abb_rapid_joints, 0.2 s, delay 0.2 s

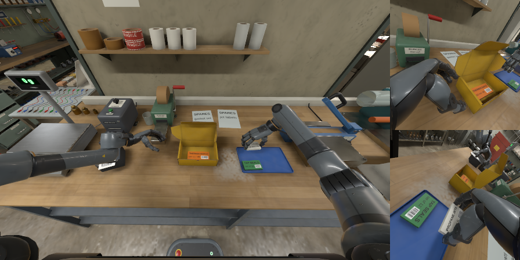R joints 36 46 -22 67 90 -90 -86, 581 -330 946, 0 -1 -100, -8 100 -1, 75, tips 17 2 124, 28 94 125, 6 94 124, -17 92 121. L joints 54 75 -95 93 18 27 113, 559 186 991, -19 -77 -62, -97 24 -1, 58, tips 16 -9 124, 27 -84 125, 6 -84 124, -16 -84 121. Torso joints 780. Base. Head 0 46. Camera 131 0 1536, 70 0 -72, 0 -100 0
T_ROB_R: MoveAbsJ [35.8,46.3,-22.3,66.9,89.7,-89.9,-86.0], vmax, fine, tool0;
T_ROB_R: g_MoveTo 75.1;
T_ROB_R: Set_thumb [16.9,2.3,123.7];
T_ROB_R: Set_index [27.9,93.8,124.8];
T_ROB_R: Set_middle [5.6,94.0,124.2];
T_ROB_R: Set_ring [-16.7,92.3,120.7];
T_ROB_L: MoveAbsJ [54.0,75.4,-95.2,93.0,18.0,27.0,112.7], vmax, fine, tool0;
T_ROB_L: g_MoveTo 58.2;
T_ROB_L: Set_thumb [16.3,-9.2,123.6];
T_ROB_L: Set_index [26.9,-83.5,124.7];
T_ROB_L: Set_middle [5.6,-84.2,124.1];
T_ROB_L: Set_ring [-15.9,-83.9,120.9];
Set_torso [779.7];
Set_base [0.0,0.0,0.0];
Set_head [0.1,45.8];

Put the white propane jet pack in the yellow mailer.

T_ROB_R: MoveAbsJ [25.5,52.0,-18.5,87.9,89.0,-80.3,-62.2], vmax, fine, tool0;
T_ROB_R: g_MoveTo 60.5;
T_ROB_R: Set_thumb [17.2,19.4,123.6];
T_ROB_R: Set_index [26.9,86.9,125.4];
T_ROB_R: Set_middle [5.6,88.1,124.3];
T_ROB_R: Set_ring [-16.7,88.7,120.8];
T_ROB_L: MoveAbsJ [54.0,75.4,-95.2,93.1,18.0,26.9,112.6], vmax, fine, tool0;
T_ROB_L: g_MoveTo 57.7;
T_ROB_L: Set_thumb [16.4,-9.3,123.7];
T_ROB_L: Set_index [27.3,-83.5,124.6];
T_ROB_L: Set_middle [5.6,-84.3,124.1];
T_ROB_L: Set_ring [-15.8,-84.5,120.7];
